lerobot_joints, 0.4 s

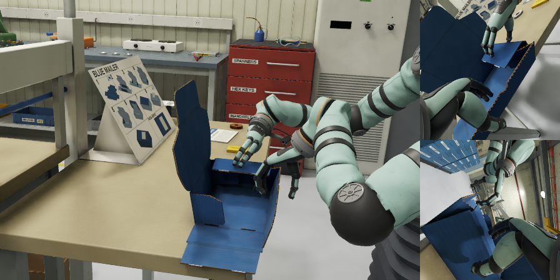R joints 32 41 -24 99 106 -58 -57, 519 -115 872, 42 38 -82, -1 91 41, 61, tips 13 3 104, 17 77 105, 3 76 105. L joints 55 30 -57 121 66 -123 110, 421 25 869, -2 5 -100, -98 20 3, 47, tips 12 -10 105, 18 -70 105, 3 -69 105. Torso joints 230. Base. Camera 427 947 1255, 15 -94 -29, -98 -17 4
{"right_j1.pos": 32.4, "right_j2.pos": 40.8, "right_j3.pos": -23.8, "right_j4.pos": 98.5, "right_j5.pos": 106.0, "right_j6.pos": -57.9, "right_j7.pos": -56.9, "right_grip.pos": 76, "right_thumb_x.pos": 12.7, "right_thumb_y.pos": 2.9, "right_thumb_z.pos": 104.1, "right_index_x.pos": 17.4, "right_index_y.pos": 77.3, "right_index_z.pos": 104.6, "right_middle_x.pos": 3.1, "right_middle_y.pos": 76.0, "right_middle_z.pos": 105.1, "left_j1.pos": 54.5, "left_j2.pos": 29.6, "left_j3.pos": -57.3, "left_j4.pos": 121.1, "left_j5.pos": 66.2, "left_j6.pos": -123.1, "left_j7.pos": 109.9, "left_grip.pos": 59, "left_thumb_x.pos": 12.4, "left_thumb_y.pos": -9.9, "left_thumb_z.pos": 104.6, "left_index_x.pos": 17.8, "left_index_y.pos": -70.2, "left_index_z.pos": 105.4, "left_middle_x.pos": 3.4, "left_middle_y.pos": -69.3, "left_middle_z.pos": 105.3, "t1.pos": 230.4, "forward.pos": 0.0, "left.pos": 0.0, "turn_left.pos": 0.0}

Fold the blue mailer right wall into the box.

{"right_j1.pos": 32.8, "right_j2.pos": 40.6, "right_j3.pos": -24.6, "right_j4.pos": 97.8, "right_j5.pos": 104.8, "right_j6.pos": -58.0, "right_j7.pos": -56.4, "right_grip.pos": 57, "right_thumb_x.pos": 12.8, "right_thumb_y.pos": 3.1, "right_thumb_z.pos": 104.1, "right_index_x.pos": 18.4, "right_index_y.pos": 67.2, "right_index_z.pos": 105.6, "right_middle_x.pos": 3.0, "right_middle_y.pos": 76.3, "right_middle_z.pos": 104.9, "left_j1.pos": 43.7, "left_j2.pos": 40.3, "left_j3.pos": -42.9, "left_j4.pos": 124.4, "left_j5.pos": 57.8, "left_j6.pos": -96.2, "left_j7.pos": 105.2, "left_grip.pos": 65, "left_thumb_x.pos": 12.6, "left_thumb_y.pos": -6.7, "left_thumb_z.pos": 104.0, "left_index_x.pos": 17.8, "left_index_y.pos": -71.4, "left_index_z.pos": 105.3, "left_middle_x.pos": 3.4, "left_middle_y.pos": -72.2, "left_middle_z.pos": 105.0, "t1.pos": 229.9, "forward.pos": 0.0, "left.pos": 0.0, "turn_left.pos": 0.0}
